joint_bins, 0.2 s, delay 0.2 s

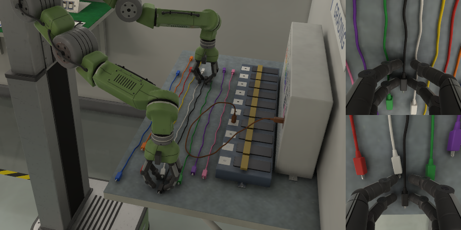R joints 21 -29 70 40 29 -97 9, 409 -323 15, 0 -1 -100, 100 0 0, 16, tips 19 -16 146, 18 16 147, -18 17 147, -18 -20 147. L joints 18 -22 58 50 32 -103 13, 423 314 16, 0 1 -100, -100 2 0, 12, tips 19 19 147, 18 -9 147, -18 -13 147, -18 14 147. Torso joints 835. Base. Camera 627 -1163 816, -19 81 -55, 97 23 2

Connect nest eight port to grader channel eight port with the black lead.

127 128 128 128 128 127 129 2 128 131 128 128 126 128 128 124 128 128 130 127 128 128 128 128 128 128 128 5 128 128 128 128 131 128 128 128 128 128 128 128 128 128 128 128
